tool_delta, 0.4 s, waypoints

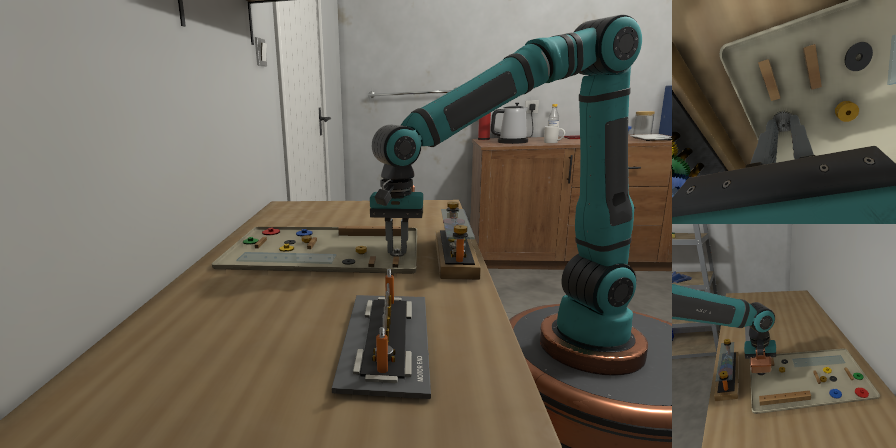R 121 338 977, 0 100 0, -98 0 22, 19. Camera 1160, -1 27 96, 100 5 0

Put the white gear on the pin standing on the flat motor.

R500500498500500500484
